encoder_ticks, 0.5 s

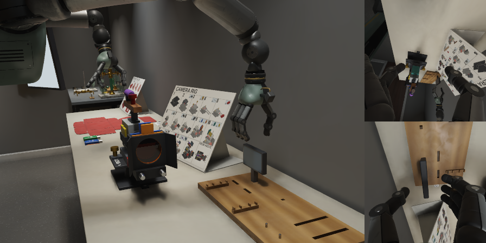R joints 100 29 -126 62 -66 22 -45, 654 -316 157, -1 0 -100, -98 18 1, 63, tips 0 -41 145, 23 40 147, 0 40 147, -23 40 147. L joints 122 76 -123 105 -72 32 -58, 460 359 276, -1 -48 -88, 100 1 -1, 80, tips 0 49 145, 23 -102 129, 0 -48 146, -23 -99 133. Torso joints 879. Base. Camera -4 -1038 406, 48 85 -21, 86 -50 -5
3182,2380,615,2756,1302,2297,1539,63,0,-41,145,23,40,147,0,40,147,-23,40,147,3441,2918,650,3246,1223,2407,1391,80,0,49,145,23,-102,129,0,-48,146,-23,-99,133,879,0,0,2048

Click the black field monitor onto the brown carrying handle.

3162,2381,639,2746,1293,2278,1529,64,0,-42,145,23,39,147,0,40,147,-23,39,147,3438,2917,649,3245,1227,2406,1390,80,0,50,145,23,-103,129,0,-48,146,-23,-102,129,881,0,0,2048
